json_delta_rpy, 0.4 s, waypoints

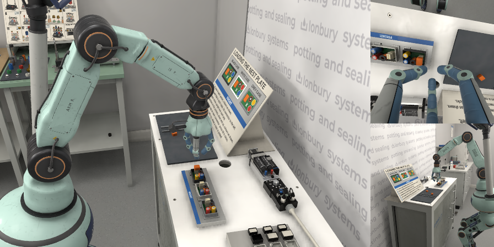R 425 70 87, 0 0 -100, 37 93 0, 25, tips 0 -20 146, 17 11 147, -18 10 147. Base. Camera 185 -920 845, 17 83 -53, 98 -20 0

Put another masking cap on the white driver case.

{"arm": {"position": {"x": 21.9, "y": 104.7, "z": 0.4}, "rotation": {"roll": 0.0, "pitch": -0.2, "yaw": 28.1}, "grip": 0.17, "thumb": {"thumb_x": 0.0, "thumb_y": 0.8, "thumb_z": 0.0}, "index": {"index_x": -0.6, "index_y": -0.5, "index_z": 0.0}, "middle": {"middle_x": 0.0, "middle_y": -0.1, "middle_z": 0.0}}, "base": {"forward": -0.1, "left": 0.2, "turn_left": 0.0}}
